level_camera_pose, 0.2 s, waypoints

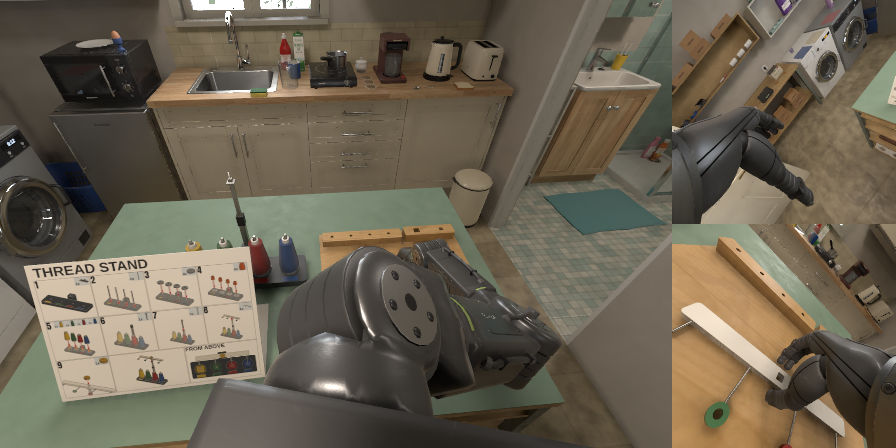R 193 709 577, 0 100 0, -9 0 100, 37, tips 13 14 104, 20 64 105, 5 64 105, -8 34 55, -17 33 50. L -417 147 -172, 0 100 0, 99 0 -17, 81, tips 13 10 103, 18 -89 104, 3 -90 105, -11 -90 102, -24 -88 86. Base. Head -80 42. Camera 728, 0 67 74, 100 0 0
R548677394500600500491500600037t500500500i500500500m500500500r500500500l500500500 L396537207500600500599500483081t500500500i500500500m500500500r500500500l500500500 B500500500 E500500

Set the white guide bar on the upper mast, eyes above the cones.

R548677394500600500490500600021t500509500i500494500m500491500
